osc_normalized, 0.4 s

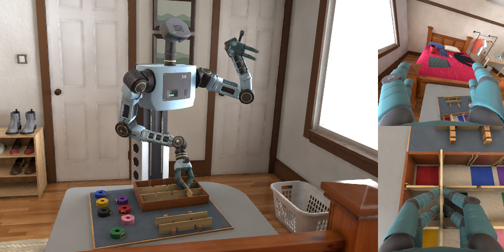R 332 -122 59, 50 -25 -83, -42 -91 2, 0, tips 19 -6 130, 19 8 130, -19 7 130, -19 -6 130. L 407 158 711, 80 -59 -13, -56 -80 21, 112, tips 19 66 131, 19 -66 131, -19 -66 131, -19 66 131. Base. Camera 1416 -1171 739, -69 68 -24, 69 72 4

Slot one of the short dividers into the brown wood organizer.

[0.003, -0.003, -0.063, 0.000, 0.000, 0.000, 1.00, 0.000, 0.000, 0.000, 0.000, 0.000, 0.000, 0.000, 0.000, 0.000, 0.000, 0.000, 0.000, 0.000, 0.000, 0.000, 0.000, 0.000, 0.000, -1.00, 0.000, 0.000, 0.000, 0.000, 0.000, 0.000, 0.000, 0.000, 0.000, 0.000, 0.000, 0.000, 0.000, 0.000, 0.000]
